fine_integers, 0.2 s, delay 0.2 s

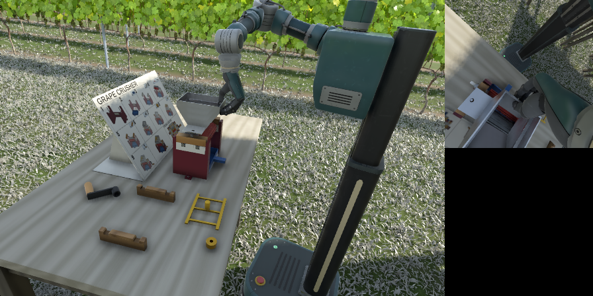R 386 126 1003, 46 17 -87, -81 -31 -49, 0, tips 16 39 123, 22 51 126, 4 52 125, -12 51 121, -27 49 109. Base. Camera 4 902 1325, 37 -79 -48, -88 -47 8
38637,12627,100302,-22094,15324,-4100,0,1595,3850,12332,2186,5149,12585,447,5152,12472,-1192,5101,12092,-2715,4870,10903,0,0,0

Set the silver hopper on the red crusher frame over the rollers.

38715,12666,99635,-22048,15280,-4179,0,1682,5950,11460,1857,3122,11605,471,4587,12176,-1165,4914,12014,-2715,4936,10891,-3,12,0
